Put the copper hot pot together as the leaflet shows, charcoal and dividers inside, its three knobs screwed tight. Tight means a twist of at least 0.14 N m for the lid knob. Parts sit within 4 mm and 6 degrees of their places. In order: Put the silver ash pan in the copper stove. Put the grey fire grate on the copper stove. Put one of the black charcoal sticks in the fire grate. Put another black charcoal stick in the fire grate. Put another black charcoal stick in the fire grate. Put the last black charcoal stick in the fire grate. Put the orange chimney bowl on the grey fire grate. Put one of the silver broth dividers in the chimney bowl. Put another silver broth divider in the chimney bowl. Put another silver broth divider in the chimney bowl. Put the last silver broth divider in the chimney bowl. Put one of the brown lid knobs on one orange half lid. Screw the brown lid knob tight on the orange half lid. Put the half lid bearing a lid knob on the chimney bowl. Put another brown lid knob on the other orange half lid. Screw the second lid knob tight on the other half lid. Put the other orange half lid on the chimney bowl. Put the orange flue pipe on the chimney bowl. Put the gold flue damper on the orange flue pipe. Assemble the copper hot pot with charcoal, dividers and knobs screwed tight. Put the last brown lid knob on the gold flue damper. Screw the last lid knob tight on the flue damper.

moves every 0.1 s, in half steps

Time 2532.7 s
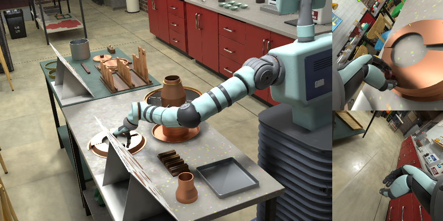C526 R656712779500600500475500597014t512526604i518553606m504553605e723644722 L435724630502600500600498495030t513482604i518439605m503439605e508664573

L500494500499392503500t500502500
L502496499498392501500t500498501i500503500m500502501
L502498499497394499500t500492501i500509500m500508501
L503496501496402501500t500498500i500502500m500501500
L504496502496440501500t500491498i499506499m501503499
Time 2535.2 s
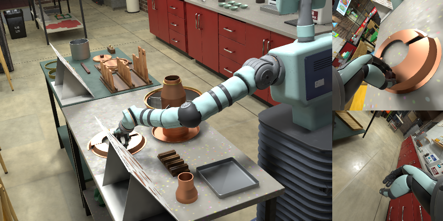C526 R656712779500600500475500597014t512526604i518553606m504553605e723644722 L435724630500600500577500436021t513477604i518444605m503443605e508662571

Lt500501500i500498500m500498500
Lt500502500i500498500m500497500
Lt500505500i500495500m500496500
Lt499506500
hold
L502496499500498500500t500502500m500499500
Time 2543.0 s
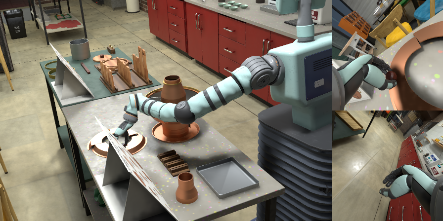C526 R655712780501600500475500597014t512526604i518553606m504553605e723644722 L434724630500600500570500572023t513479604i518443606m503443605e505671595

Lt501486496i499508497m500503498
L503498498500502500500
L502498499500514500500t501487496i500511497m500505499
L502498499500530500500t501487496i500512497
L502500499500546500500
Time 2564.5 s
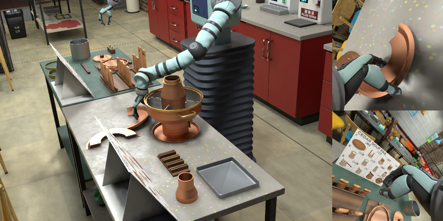C526 R400640854501600500400501492014t512526604i518553606m504553605e473598911 L457725708544590501589456510064t512498605i518421606m503422605e525646704

L503474501
L502468499
L502468499
L502468499
L501472502
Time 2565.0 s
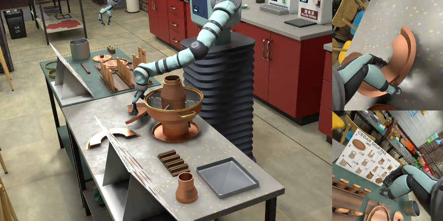C526 R400641854501600500400501492014t512526604i518553606m504553605e473598911 L457719708544590501589456510064t512497606i518420606m504422605e527644700

L503482501
hold
hold
R506498494498502497500t500497500i500503500m500503500 L499492506t502480500i499516501m500506500
R508498487497504492500t500492500i500508500m500508500 L497488509t502478499i499517500
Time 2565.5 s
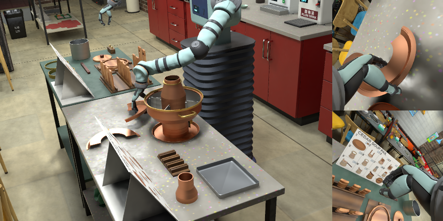C526 R400641854501600500400501492014t512526604i518553606m504553605e473598911 L456717708545589501589455510063t512497606i518420606m504422605e527643700

R508500483497504492500t500490500i500510500m500510500 L497486509
R508502483496504491500i500507500m500507500 L496484512i500517500
R508500483493506490500 L494484513504496499500
R509500482493506490500 L494482513508492497500
R510500479495504489500 L494482513509488499500
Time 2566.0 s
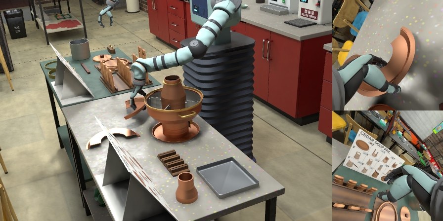C526 R402642848511599495401511497034t512516604i518562606m504562605e470600908 L454713712546589505588454511061t513495605i518420606m504422606e525642700

R510500479495506489500 L494482513511488498500i500518501m500507500
R512502478494506487500 L494482513512486497500
R510502476494506487500 L494482513512484497500
R510502476494508487500 L494480516512484497500
R510504476493508486500 L494478516515484497500
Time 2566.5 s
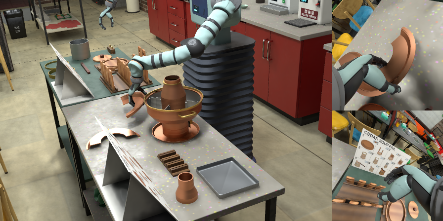C526 R404643842523597488403523502034t512516604i518562606m504562605e466601904 L452709717547586521584450518061t513495605i518420606m504422606e523641702

R512504475493506486500 L494480516515482497500
R513504472493508486500 L494480516517482496500
R511504473493508486500 L494480516517482496500
R513504472493508486500 L495478518516480494500
R513506472492508484500 L495478518516480494500
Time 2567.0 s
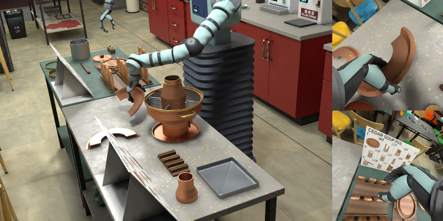C526 R407645834535591479407537507034t512516604i518562606m504562605e463603899 L450704722545579542578442525061t513495605i518420606m504422606e521640703

R513506472492508484500 L495478518518480495500
R513506472492508484500 L495478518518478495500
R513508469492508484500 L495478518518476495500
R513510469492510484500 L495480518518478495500
R513510469491510482500 L498480518520478494500
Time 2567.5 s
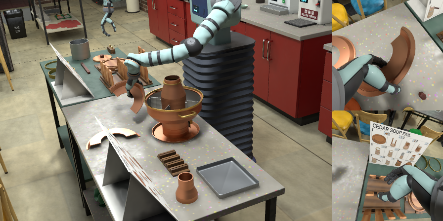C526 R410648826546583470415551510034t512516604i518562606m504562605e459605894 L448699728539568562570434529061t513495605i518420606m504422606e521640703

R514510471492508481500 L498480518520476494500
R514510471493508483500 L498480518520476494500
R515512468492508484500 L498480518521476496500
R515512468491510482500 L499480520521476496500
R514514471491510482500 L501480519520476494500
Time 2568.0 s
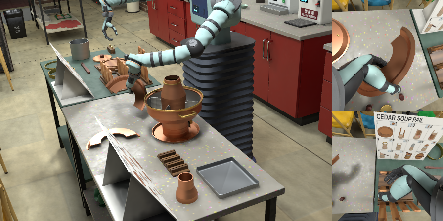C526 R414652817558570458427567513034t512516604i518562606m504562605e457608888 L446694734524551583557424530061t513495605i518420606m504422606e523642703

R514514471491508482500 L501480519520476494500
R513514469491508482500 L501482519520476494500
R513516469492510484500 L500482522520476494500
R516516470492510484500 L502482521520476494500
R516516470492510484500 L502482518521476496500
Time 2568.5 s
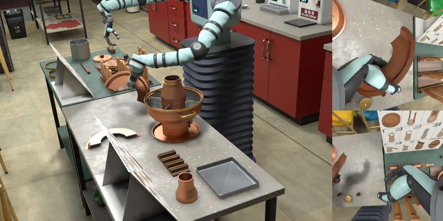C526 R417657808564555447441580512034t512516604i518562606m504562605e455613883 L445689740506533594545415526061t513494605i518420606m504422606e528645701

R514516471492510484500 L503484519521476496500
R514516471491508482500 L503484519520476494500
R514518471492508484500 L503484519520476494500
R514518471492508484500 L503484519520476494500
R513518472492508484500 L503484519520478494500
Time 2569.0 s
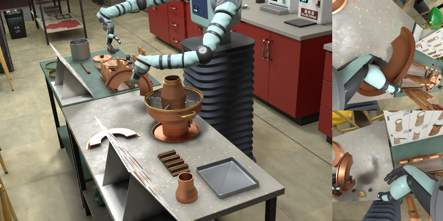C526 R420662799567540438456589509034t512516604i518562606m504562605e455619878 L444685746485514598534408519060t513494605i518420606m504423606e534650701

R513518472493508486500 L503484519518478495500
R514518474493508486500 L503484519518478495500
R515516476493510486500 L505486518518480495500
R512516475493508486500 L505486518518480495500
R512516475493506486500 L505486518517480496500
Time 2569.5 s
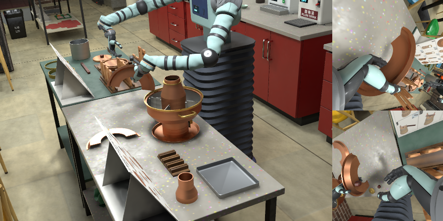C526 R423667791567525430470595505034t512516604i518562606m504562605e455625873 L444681751465499594526404508060t513494605i518420606m504423606e540654701

R513516477494508487500 L506488516517480496500t500481499i500519500m499506499
R512516478494508487500 L504488517517482496500
R512514478494506487500 L504488517516482494500
R513514479494506487500 L504486517514482496500
R511514481495506489500 L506488516514484496500
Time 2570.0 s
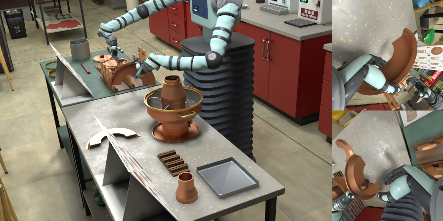C526 R426672785565511425484599501034t512516604i518562606m504562605e456630868 L444678755448487585521402498059t512494605i518420605m503424605e545658703

R511514483496506491500 L504488514512486497500
R511512483496506491500 L503490512512486497500
R511510483494506492500 L503490512512486497500
R509510484494506492500 L503490512511488498500
R508508487497504492500 L505490511509490499500
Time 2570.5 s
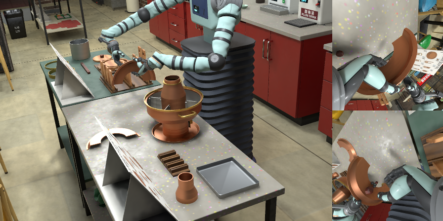C526 R428676780561502421493600496034t512516604i518562606m504562605e458635864 L444676758437480575518402489059t512494605i519420605m503424605e548661705

L504492507
R504498499499502498500 L502494503502498499500
hold
Lt503482499i499519501m500504500
hold
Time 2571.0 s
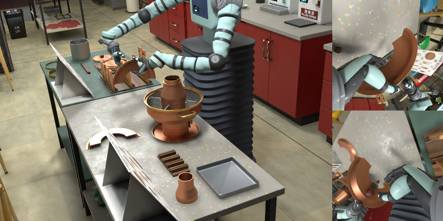C526 R428676779560500420495600496034t512516604i518562606m504562605e458635863 L444675759435479573518402487059t512494605i518420605m503424605e549661705

hold
L503498501
hold
hold
hold
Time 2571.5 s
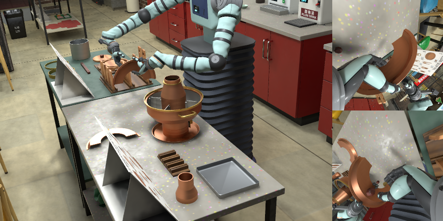C526 R428676779560500420495600496034t512516604i518562606m504562605e458635863 L444676759435479573518402487059t514493605i518420606m503424605e549662705

R507496496496502508500t501502500i500498500m500499500
R513496491493504514500t501507499i500495499m500497499 Lt500482499i499520501
R517496489489506517500t500502500i500498500m500499500
R518498488487508521500m500499500
R520496487484510523500
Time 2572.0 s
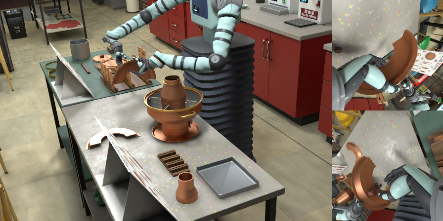C526 R431677776557502418481598489029t513519604i518560605m504561605e461639869 L444676759435479573518402487059t513493605i518420606m503424605e549662705

R522496486484510523500i500501500
R522496486486508522500
R519496485486508522500
R517496489488508518500
R515498490490506514500
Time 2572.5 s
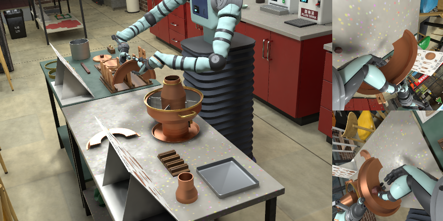C526 R435676772550501413462590479030t513518604i518561605m504561605e467645875 L444676759435479573518402487059t513493605i518420606m503424605e549661705

R514498486494504509500
R515496483
R512498482
R512498482
R512498485
